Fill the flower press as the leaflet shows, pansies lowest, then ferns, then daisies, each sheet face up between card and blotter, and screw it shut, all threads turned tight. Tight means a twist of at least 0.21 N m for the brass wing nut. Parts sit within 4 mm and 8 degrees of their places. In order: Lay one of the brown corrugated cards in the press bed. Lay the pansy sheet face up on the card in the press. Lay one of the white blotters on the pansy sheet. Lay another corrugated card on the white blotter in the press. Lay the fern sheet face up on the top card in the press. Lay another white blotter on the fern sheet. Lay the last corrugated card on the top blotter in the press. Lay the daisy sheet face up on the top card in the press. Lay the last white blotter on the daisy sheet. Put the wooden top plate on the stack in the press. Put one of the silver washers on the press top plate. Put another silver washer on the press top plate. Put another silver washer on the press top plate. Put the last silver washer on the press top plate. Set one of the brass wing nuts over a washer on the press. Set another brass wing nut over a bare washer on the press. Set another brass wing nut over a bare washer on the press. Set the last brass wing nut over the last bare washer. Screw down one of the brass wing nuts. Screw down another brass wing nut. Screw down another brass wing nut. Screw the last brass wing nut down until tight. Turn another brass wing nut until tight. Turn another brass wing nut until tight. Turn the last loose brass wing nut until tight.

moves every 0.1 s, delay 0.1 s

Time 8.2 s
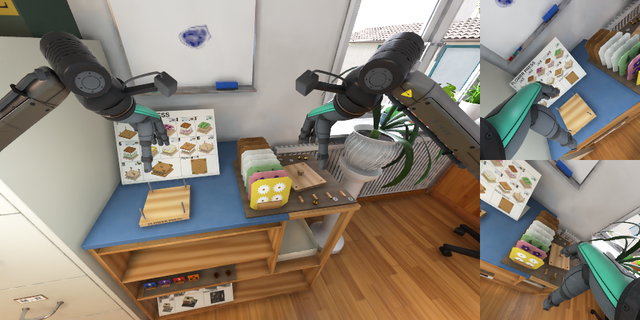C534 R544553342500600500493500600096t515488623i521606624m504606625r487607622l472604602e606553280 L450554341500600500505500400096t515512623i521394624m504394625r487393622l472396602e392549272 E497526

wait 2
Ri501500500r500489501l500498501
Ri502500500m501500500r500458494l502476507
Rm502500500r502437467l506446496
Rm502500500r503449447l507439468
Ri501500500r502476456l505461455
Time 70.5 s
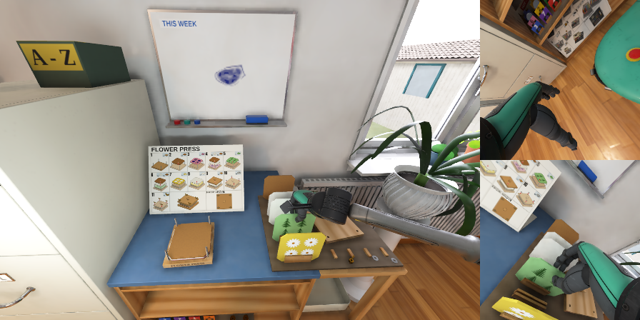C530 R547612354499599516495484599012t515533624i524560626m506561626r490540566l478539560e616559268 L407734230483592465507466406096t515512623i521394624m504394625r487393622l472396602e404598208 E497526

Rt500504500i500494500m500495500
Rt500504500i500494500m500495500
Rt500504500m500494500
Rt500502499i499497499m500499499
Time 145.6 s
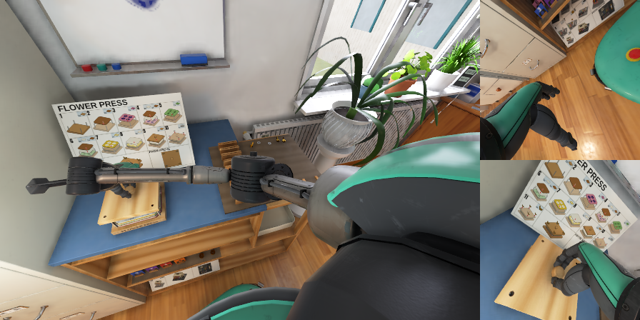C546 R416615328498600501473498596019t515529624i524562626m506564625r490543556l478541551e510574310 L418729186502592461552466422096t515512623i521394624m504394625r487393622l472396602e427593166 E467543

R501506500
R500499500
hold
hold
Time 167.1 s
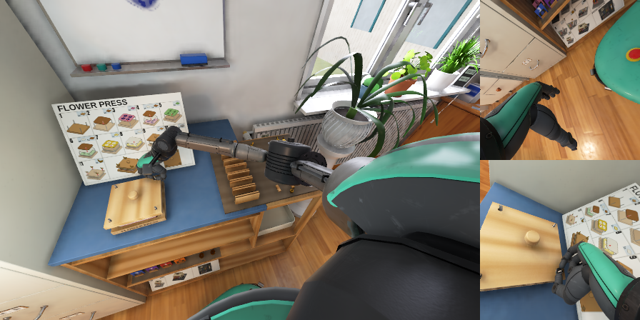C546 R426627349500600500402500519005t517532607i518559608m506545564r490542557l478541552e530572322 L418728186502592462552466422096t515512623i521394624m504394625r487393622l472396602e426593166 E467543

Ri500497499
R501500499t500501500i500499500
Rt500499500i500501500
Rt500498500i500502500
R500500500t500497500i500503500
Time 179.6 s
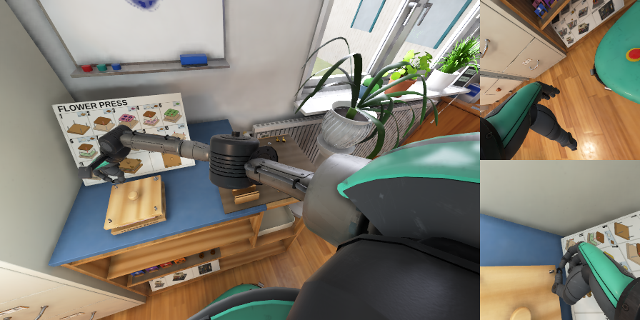C546 R396621341500600500402500521005t517532607i518559608m506545564r490542558l478541552e499561311 L418729186502592461552466422096t515512623i521394624m504394625r487393622l472396602e427593167 E467543

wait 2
R500500500
R499501498
R498501496
R498502495e498497500
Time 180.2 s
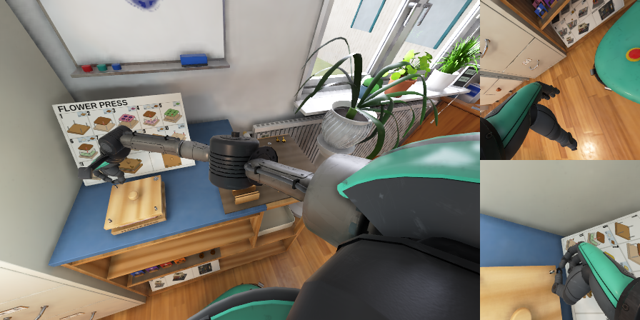C546 R396621340500600500402500521005t517532607i518559608m506545564r490542558l478541552e499561310 L418729186502592461552466422096t515512623i521394624m504394625r487393622l472396602e427593167 E467543

R498503496e498496501
R499504498e498497500
R500505499e498499499
R500504500e498499499
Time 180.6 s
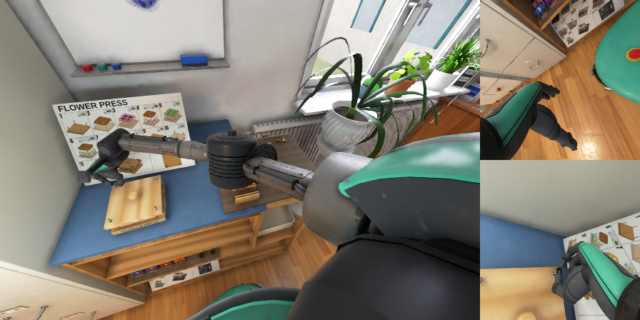C546 R395623339500600500402500521005t517532607i518559608m506545564r490542558l478541552e498560310 L418729186502592462552466422096t515512623i521394624m504394625r487393622l472396602e427593167 E467543

R501505500e498500500
R500505500e498499499
R500505501e498498499
R500506500
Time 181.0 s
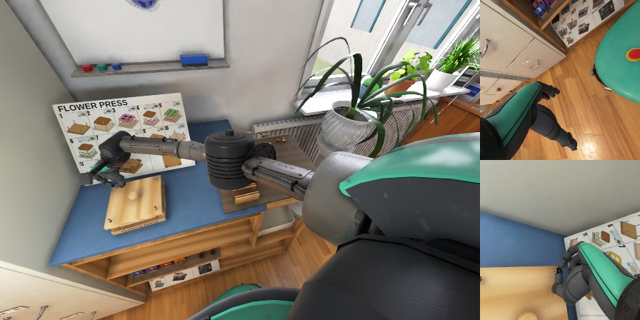C546 R395625339500600500402500521005t517532607i518559608m506545564r490542558l478541552e498559310 L418729186502592462552466422096t515512623i521394624m504394625r487393622l472396602e427593167 E467543

R500506500
R500505500
R500505500
R500505500
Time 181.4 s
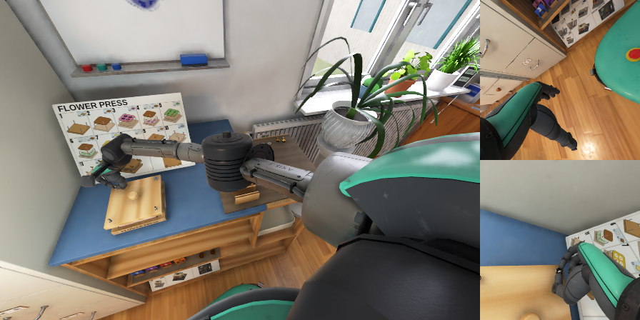C546 R395627339500600500402500521005t517532607i518559608m506545564r490542558l478541552e497560309 L418729186502592462552466422096t515512623i521394624m504394625r487393622l472396602e427593167 E467543

R500506500
hold
R500500500
hold
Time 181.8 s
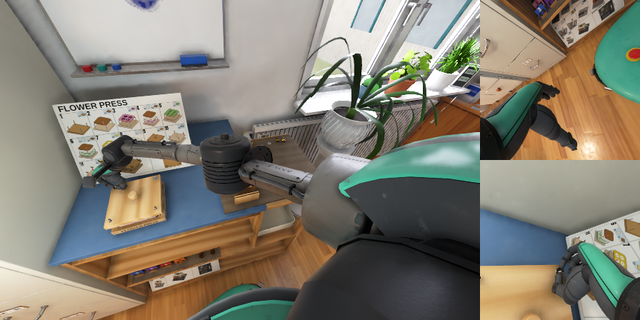C546 R395628339499600500402499521004t517532607i518559608m506545564r490542558l478541552e496560308 L418729187502592462552466422096t515512623i521394624m504394625r487393622l472396602e426593167 E467543

hold
hold
hold
hold
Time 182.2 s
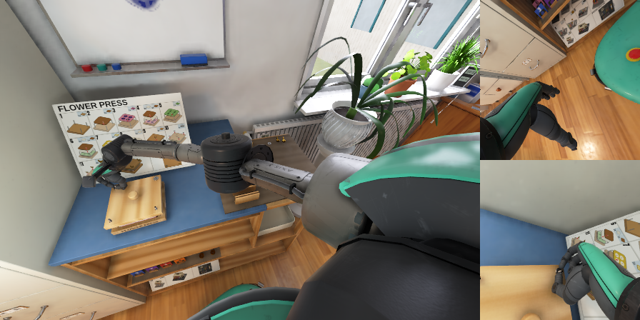C546 R395627339500600500402500521004t518532607i518558608m506545564r490542558l478541552e496560308 L418729186502592462552466422096t515512623i521394624m504394625r487393622l472396602e427593167 E467543

Rt500502499i500497499
R501499500t500501500i500499500
Rt500499500i500501500
Rt500498500i500502500
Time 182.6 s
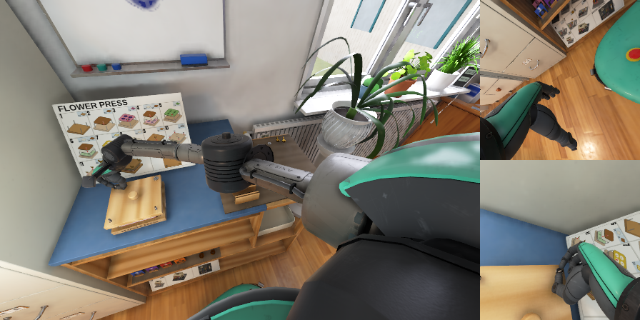C546 R395627339500600500402500521004t518532607i518559608m506545564r490542558l478541552e497560309 L418729186502592462552466422096t515512623i521394624m504394625r487393622l472396602e427593167 E467543

R500500500t500497500i500503500
Rt500495500i499507500m500499503r500500502l500500502
Rt500494500i499508500m500499506r500500504l500499504
Ri499507500m500499507r500499503l500499503
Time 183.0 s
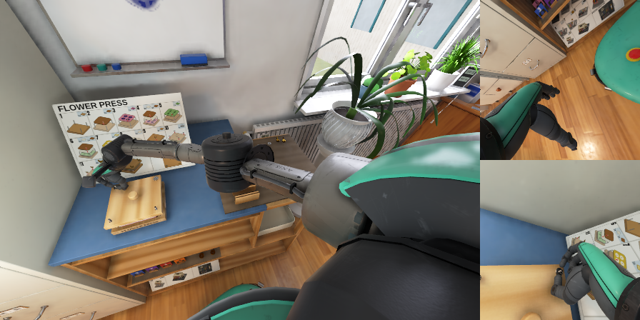C546 R395627339500600500402500521011t518528607i518564608m506544566r490542559l478541553e497560309 L418729186502592462552466422096t515512623i521394624m504394625r487393622l472396602e427593167 E467543

Ri499505500m500500506r500500502
Rm500500504r500500502l500500502
R500498500t500501500i500500499m500500503r500500502
R500492500i500499500r500500502
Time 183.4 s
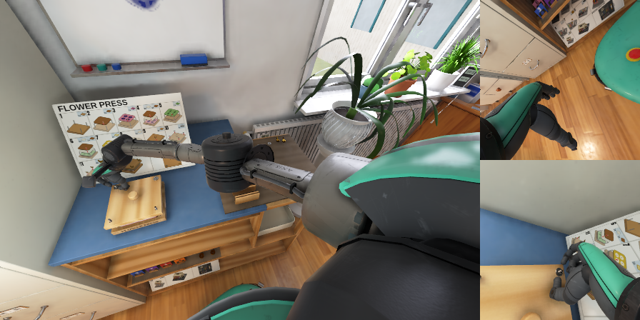C546 R395627339500600500402500521017t518525607i517570608m506543573r490541562l478540556e497560309 L418729186502592461552466422096t515512623i521394624m504394625r487393622l472396602e427593167 E467543

R501483501r500500502l501500502
R504473503500501500500r500500502
R512468507500503500500
R528475516500506500500r500499501l500499501
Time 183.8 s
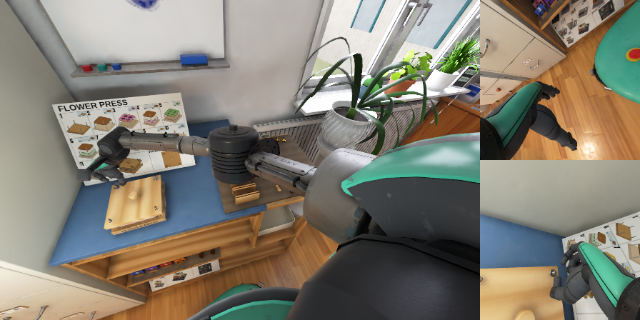C546 R397619340500600500403500522016t518526607i517569608m506543574r490541565l478540559e500558312 L418729186502592462552466422096t515512623i521394624m504394625r487393622l472396602e427593167 E467543

R543486524500509500500r500499501
R551493528499511500500e551496530
R552496529499511500500l501500500e549495524
R551498528499511499500
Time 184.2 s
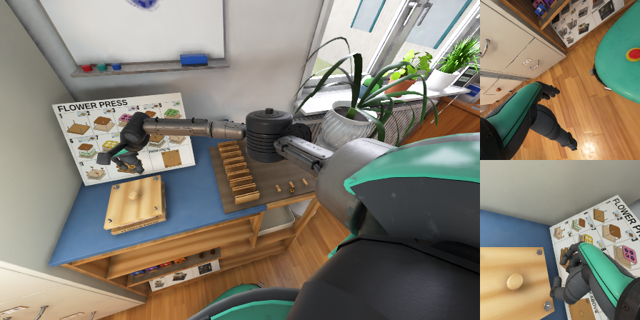C546 R413614349499600500406499535015t518526607i517569608m506543574r490540566l478539559e517556324 L418729186502592461552466422096t515512623i521394624m504394625r487393622l472396602e427593166 E467543

R551499528500512499500
R551498528500512499500
R552498528500511499500
R552499528499511500500e542494505
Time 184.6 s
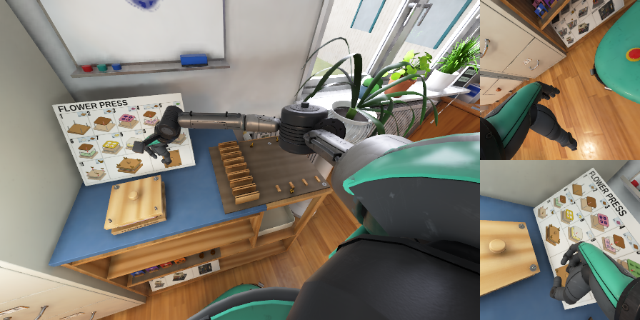C546 R434613360500600500413500550015t518526607i517569608m506543574r490540566l479539559e536555331 L418729186502592462552466422096t515512623i521394624m504394625r487393622l472396602e427593167 E467543

R551500528500511500500
R551500528500511499500
R551501527500511499500
R551503527499511500500
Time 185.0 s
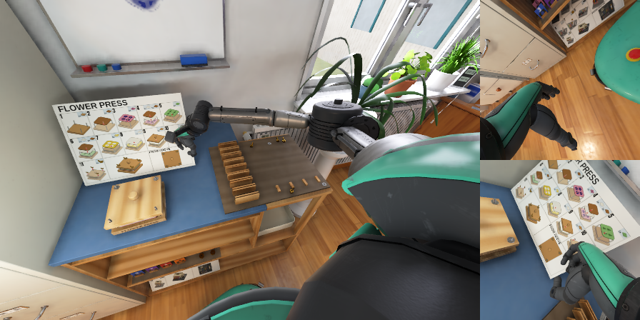C546 R455613372500600500422500562015t518526607i517569608m506543574r490540566l479539559e553553331 L418729186502592462552466422096t515512623i521394624m504394625r487393622l472396602e427593167 E467543

R551503528500511500500
R551504528500511499500e529493495
R550505527500511499500e527492494
R550505527500512500500
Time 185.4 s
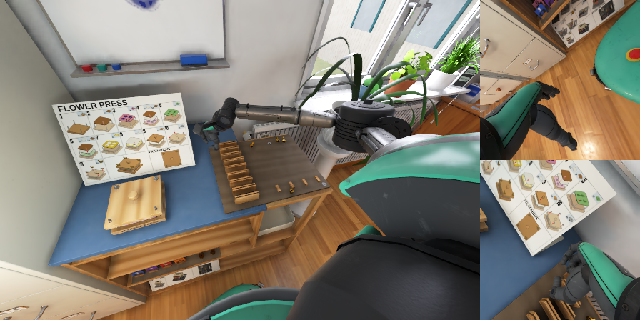C546 R476615383500600500433500574015t518526607i517569608m506543574r490540566l479539559e567551329 L418728186502592462552466422096t515512623i521394624m504394625r487393622l472396602e427593167 E467543

R551506527500512500500
R551508527500511500500
R550508528500511500500
R550509528500511499500
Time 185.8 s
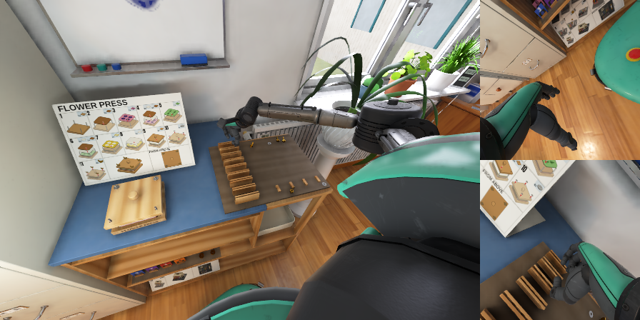C546 R496617394500600500446500584015t517526607i517569608m506543574r490540566l479539559e576550326 L418729186502592462552466422096t515512623i521394624m504394625r487393622l472396602e427593167 E467543

R550510527500511499500
R550510527500511500500
R551510527501511500500e508498496
R550510527501511499500e504498498
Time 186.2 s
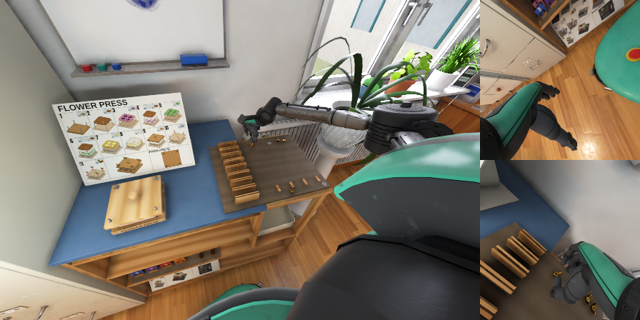C546 R516621406500600499459500591015t518526607i517569608m506543574r490540566l479539559e582550323 L418729186502592462552466422096t515512623i521394624m504394625r487393622l472396602e427593166 E467543

R550511526500511499500e501500499
R549514526500511500500e498504500
R544518523501510500500
R531524516501507500500
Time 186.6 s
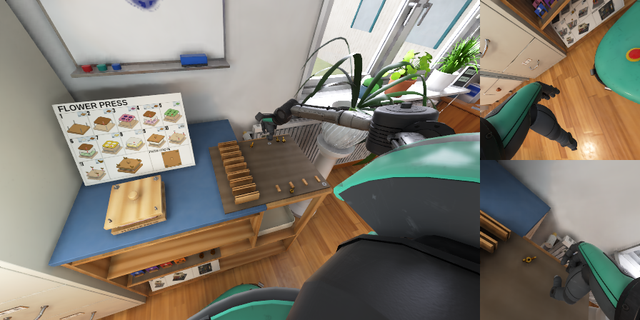C546 R536627417500600499474501597015t517526607i517569608m506543574r490540566l479539559e582550323 L418729186502592462552466422096t515512623i521394624m504394625r487393622l472396602e427593167 E467543

R517525509500504500500
R506517503
R501506501
R500500500501500499500
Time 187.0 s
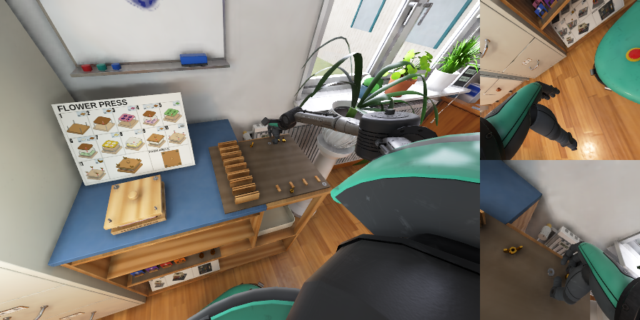C546 R543635420500600499479501598015t517526607i517569608m506543574r490540566l479539559e578554324 L418728186502592461552466422096t515512623i521394624m504394625r487393622l472396602e427593166 E467543

hold
hold
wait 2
R499501500
R498503499
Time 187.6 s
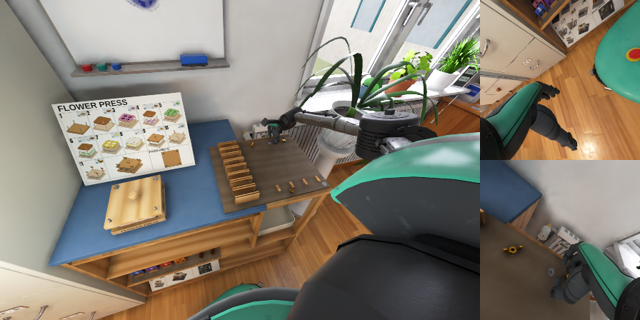C546 R543635420500600500479500598015t517526607i517569608m506543574r490540566l479539559e578554324 L418728186502592461552466422096t515512623i521394624m504394625r487393622l472396602e427593166 E467543

R497505499
R497505499
R497505499500500501500
R497505499
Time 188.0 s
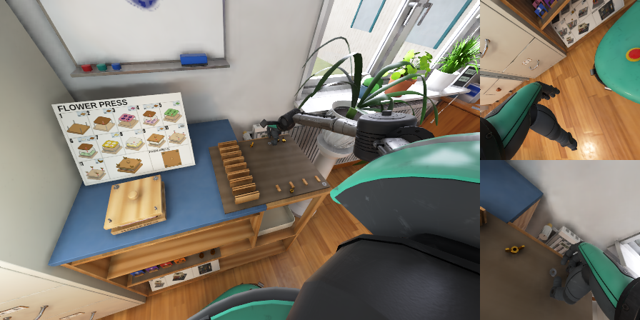C546 R542636420500600500479500598015t517526607i517569608m506543574r490540566l479539559e577555324 L418728186502592461552466422096t515512623i521394624m504394625r487393622l472396602e427593166 E467543

R498505499
R499506500
R500506500
R500506500
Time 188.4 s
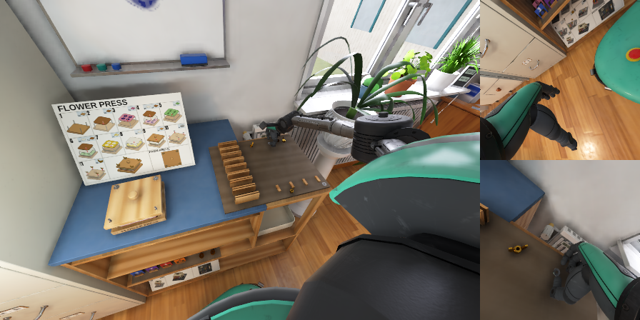C546 R541639419500600500479500598015t517526607i517569608m506543574r490540566l479539559e576556324 L418728186502592462552466422096t515512623i521394624m504394625r487393622l472396602e427593166 E467543

R500506500
R500506500
R500505500
R500499499
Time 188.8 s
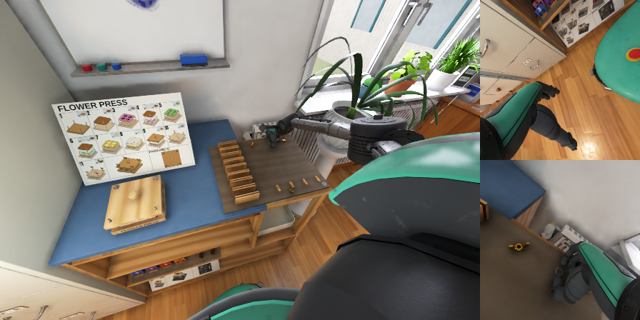C546 R541641420499600500479500598015t517526607i517568607m506543574r490540566l479539559e575557324 L418728186502592462552466422096t515512623i521394624m504394625r487393622l472396602e427593166 E467543

hold
hold
hold
hold
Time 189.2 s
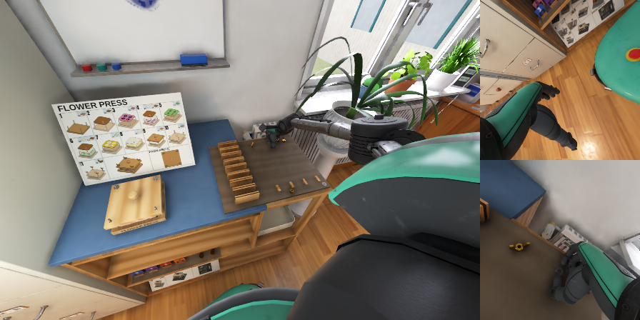C546 R541641419500600500479500598015t517526607i517569608m506543574r490540566l479539559e576557324 L418729186502592462552466422096t515512623i521394624m504394625r487393622l472396602e427593166 E467543

hold
Rt500504500i501496500
Rt500505500i501495500
Ri501495500
Ri500495500
Ri500495500
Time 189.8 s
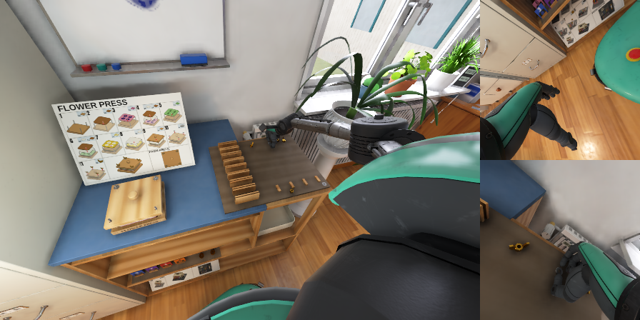C546 R541641419500600500479500598008t518530607i518564608m506543574r490540566l479539559e575557324 L418728186502592461552466422096t515512623i521394624m504394625r487393622l472396602e427593166 E467543

Rt500501500i500495500
Rt500503500i501495500
Rt500504500i501495500
Rt500501499i500498499
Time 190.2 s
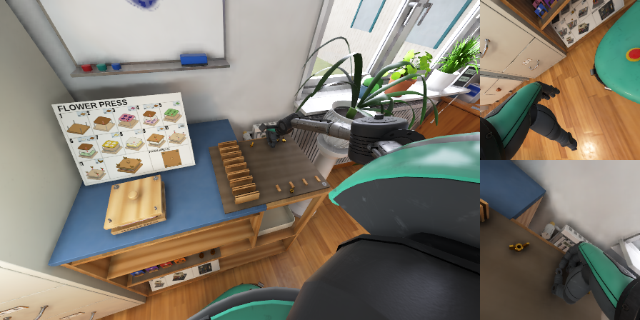C546 R541641419500600500479500598005t517531607i518559609m506543574r490540566l479539559e575557324 L418728186502592461552466422096t515512623i521394624m504394625r487393622l472396602e427593166 E467543

R500501500t501503497i501496497m500500497r500501498l500500498
Rr500500497
R500501500t500505497i501494497m500500497l501500497
Rm500500497r500500497
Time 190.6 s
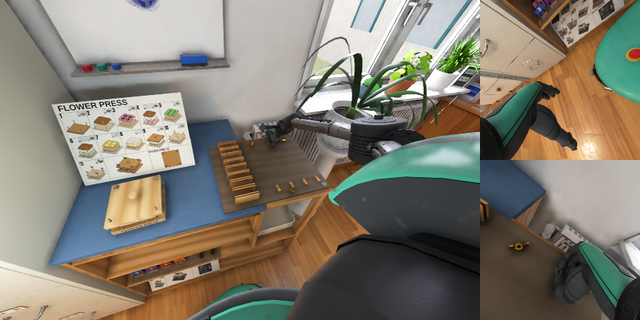C546 R541641419500600500479500598005t518532607i519559608m506543572r490540563l479539558e575557324 L418729186502592462552466422096t515512623i521394624m504394625r487393622l472396602e427593166 E467543

R500501500m500500497r500500497l501500498
Rm500500497l500500498
Rm500500497r500500497l500500498
R500502500
Rm500500497r500501498l500501498
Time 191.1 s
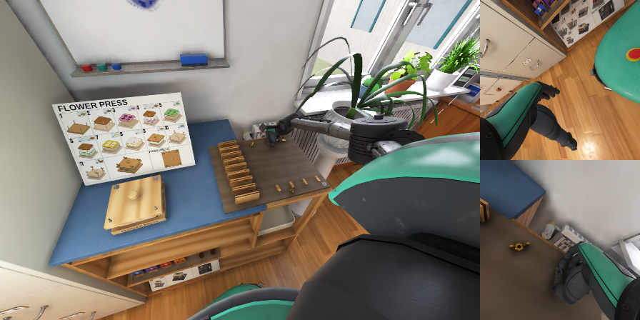C546 R541641420499600500479500598005t518532607i518559608m507544567r490540560l479539554e575557324 L418729186502592462552466422096t515512623i521394624m504394625r487393622l472396602e427593167 E467543

R500501500
hold
Rm500501499r500501499l500501499
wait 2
R500498500
R500492500
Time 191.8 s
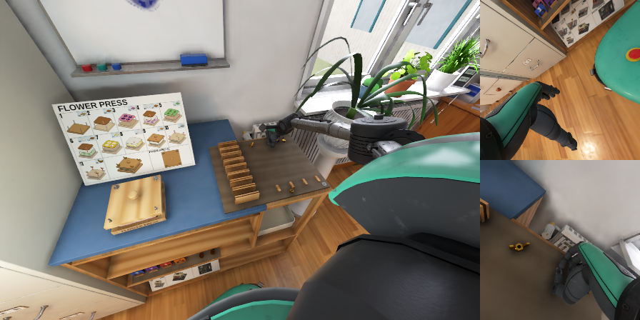C546 R541641419500600500479500598005t518532607i518559608m507544564r490542558l478541552e575557324 L418729186502592462552466422096t515512623i521394624m504394625r487393622l472396602e427593167 E467543

R499481500
R496472497
R485470486500499500500
R472474474500497500500
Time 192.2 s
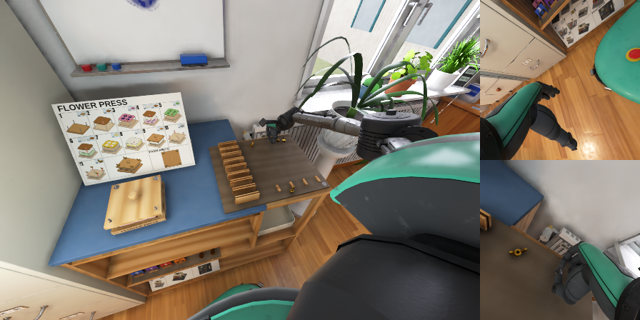C546 R540633418500600500479500598005t518532607i518560609m507544564r490542558l478541552e579554323 L418728186502592461552466422096t515512623i521394624m504394625r487393622l472396602e427593166 E467543

R462482465500495500500
R459489462500495500500
R458494460499495500500
R458495460499495500500
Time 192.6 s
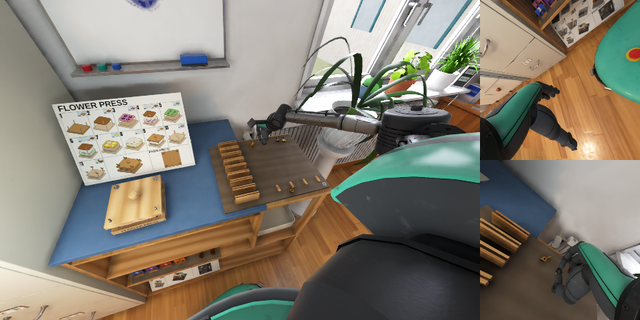C546 R525626404500600501473499596005t518532607i518560609m507544564r490542558l478541552e586550321 L418728186502592462552466422096t515512623i521394624m504394625r487393622l472396602e427593166 E467543

R458494460499494500500e499499501
R457494460500494500500e496499503
R458494461500495500500e494501504
R458494461499495500500e491504505
